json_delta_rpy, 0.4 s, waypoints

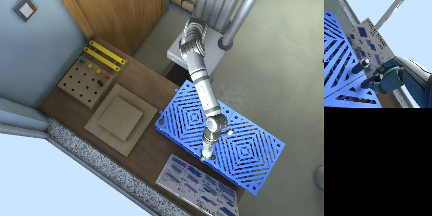R 552 368 280, 0 0 -100, 94 34 0, 17, tips 13 24 104, 18 53 105, 3 55 105. Base. Camera 675 217 1264, -18 -13 -98, -56 83 -1

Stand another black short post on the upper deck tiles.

{"arm": {"position": {"x": -0.3, "y": -0.3, "z": -10.0}, "grip": 0.02, "thumb": {"thumb_x": 1.7, "thumb_y": 18.1, "thumb_z": -6.0}, "index": {"index_x": -1.0, "index_y": -11.5, "index_z": -4.0}, "middle": {"middle_x": 0.0, "middle_y": -6.5, "middle_z": -2.0}}}
